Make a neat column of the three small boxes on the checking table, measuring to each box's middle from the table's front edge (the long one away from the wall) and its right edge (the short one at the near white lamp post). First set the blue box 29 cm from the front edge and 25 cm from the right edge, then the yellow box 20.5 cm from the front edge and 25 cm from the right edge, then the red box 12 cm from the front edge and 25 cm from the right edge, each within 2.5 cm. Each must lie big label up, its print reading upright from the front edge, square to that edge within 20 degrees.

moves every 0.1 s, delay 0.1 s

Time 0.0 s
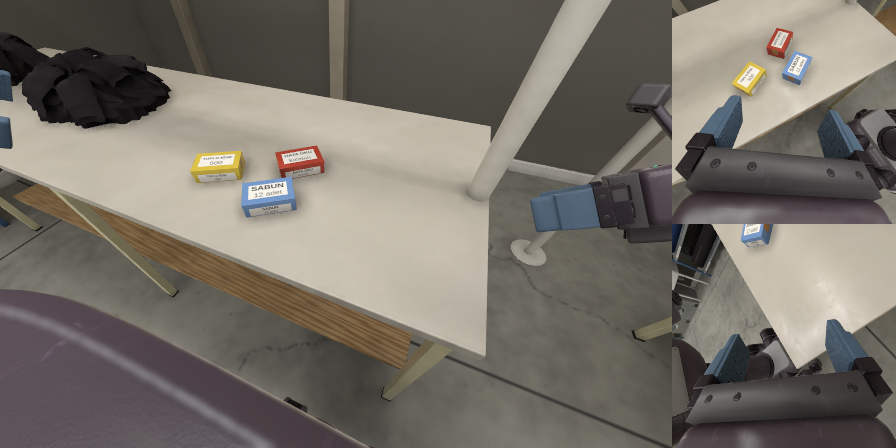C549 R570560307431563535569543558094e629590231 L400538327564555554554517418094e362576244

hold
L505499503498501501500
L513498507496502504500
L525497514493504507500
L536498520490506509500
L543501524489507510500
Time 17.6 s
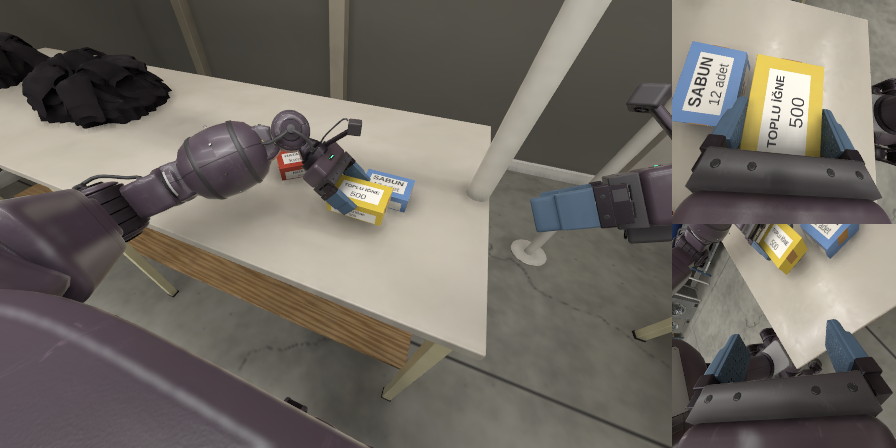C549 R570560307431563535569543558094e629589231 L516595347572562470462500407079e406579320

L511512497
L505506500
hold
hold
hold
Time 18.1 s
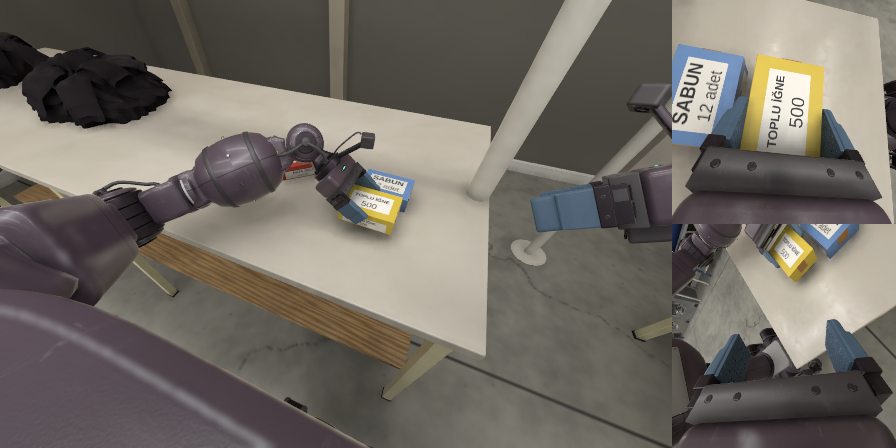C549 R570560307431563535569543558094e629589231 L520599346572562471462500407079e411583320

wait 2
L504506499500500499500
L508513499
L509517500
L506514501500500500510
L502508501500500500506
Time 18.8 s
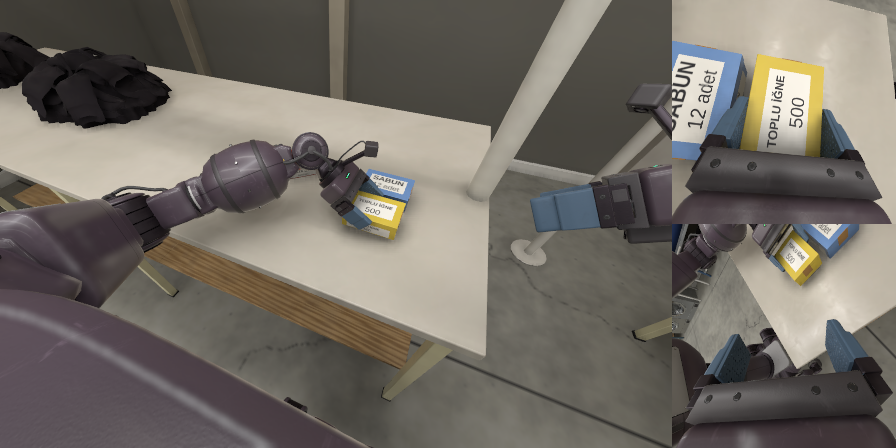C549 R570560306431563535569543558094e629589231 L523604346573562470462500407079e413585320

hold
L500500500
hold
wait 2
L495491502
L488482505500500500509
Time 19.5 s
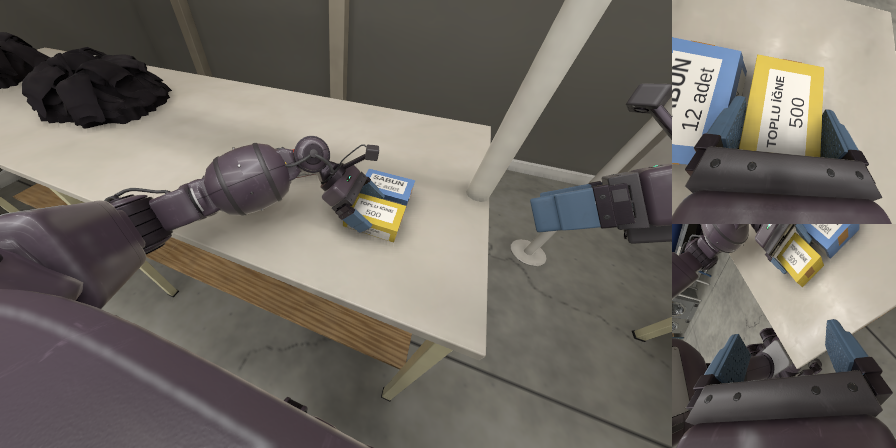C549 R570560307431563535569543558094e629590231 L523606346573562470462500407085e414585320

L482474508
L477472510
L471473516500498500500
L464477523500495500500
L461486531500489500500e474488491
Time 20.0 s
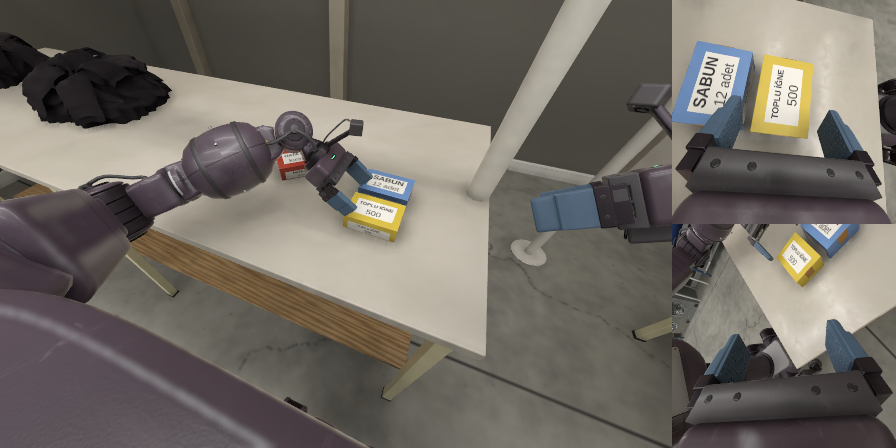C549 R570560307431563535569543558094e629589231 L512593352573562472464500407094e404577320

L461495537500484500500
L462501540500481500500
L461501542500480501500
L461500542500480501500
L462500541500481500500
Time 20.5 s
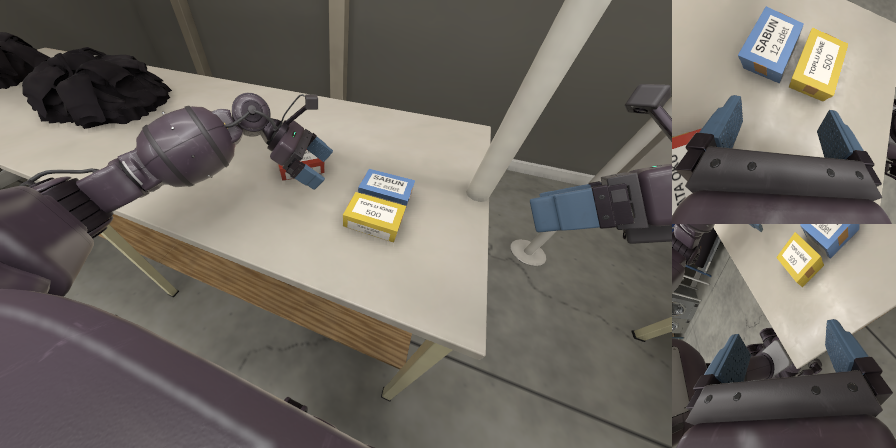C549 R570560307431563535569543558094e629590231 L493591369578562492490500401094e394573315

L462501540500481500500
L463501539500482500500
L468501533500485501500
L475501527500487500500
L483500519501491500500
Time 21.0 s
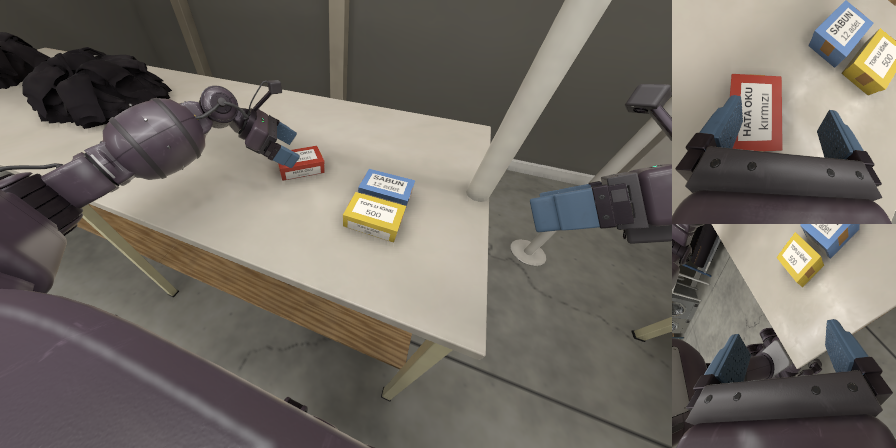C549 R570560307431563535569543558094e629590231 L473591390576563518523500403094e387569312

L489500512500494500500
L495500505
hold
L500500500
hold
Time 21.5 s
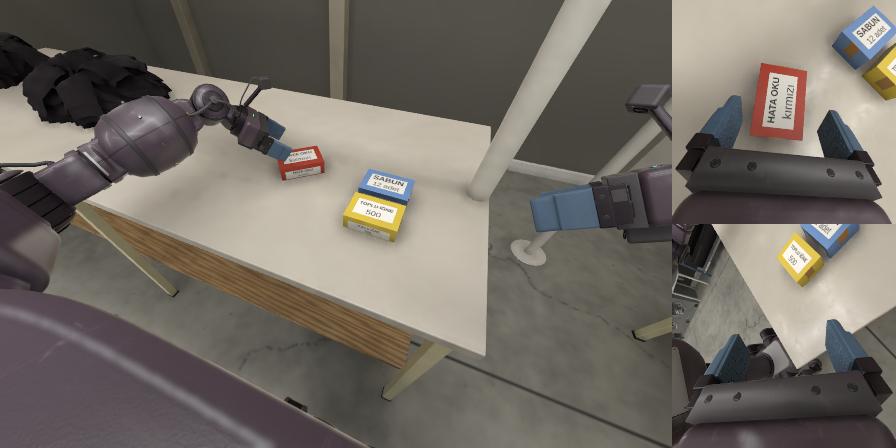C549 R570560307431563535569543558094e629590231 L469591394574563523530500405094e387568312

L501501500
L503508501501499500500
L506516503
L509523504500499501500
L512525505
L512524504500499500500
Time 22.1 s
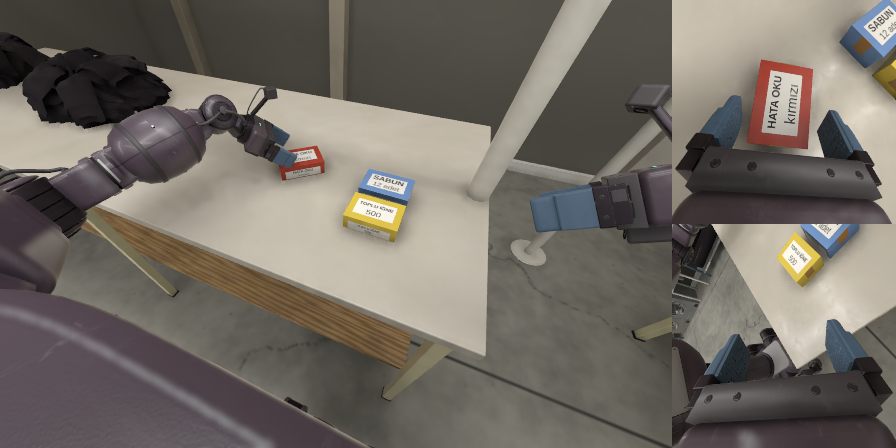C549 R570560307431563535569543558094e629590231 L472598395574563524531500405094e389571312

L510521503500499500482
L507515503
L505510502
hold
hold
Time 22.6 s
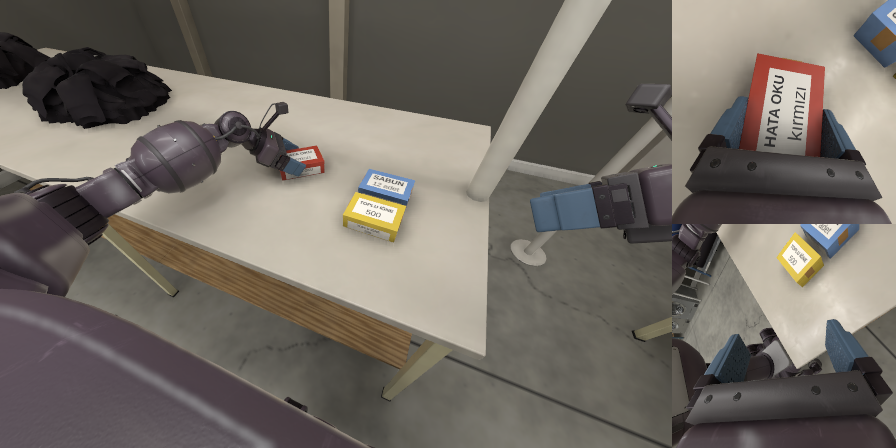C549 R570560307431563535569543558094e629590231 L476606397573563525532500405080e394576314

hold
L501491499
L501479497500501500500
L504463490501502500500e492487501
L507459479500505500500e489486500
L513471464500510500500e488490496
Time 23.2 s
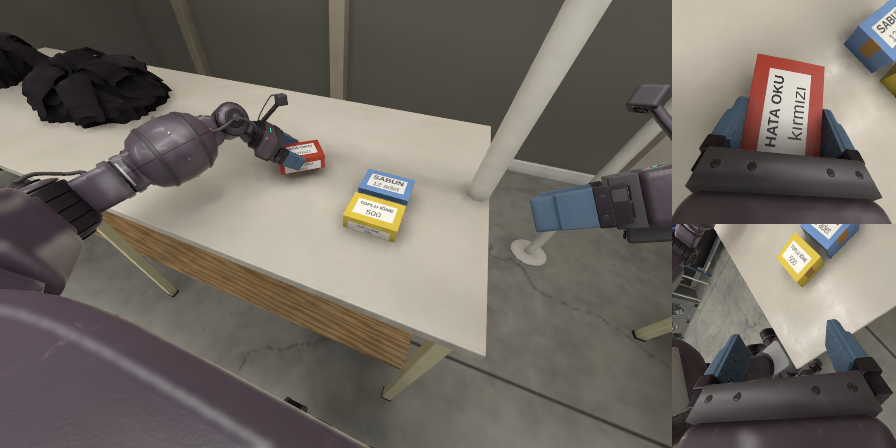C549 R570560307431563535569543558094e629589231 L476598395574563524531501405079e392573314

L518488452500514499500
L521498445500516499500
L520499443500516500500
L520500443500517500500
L520501443499517500500
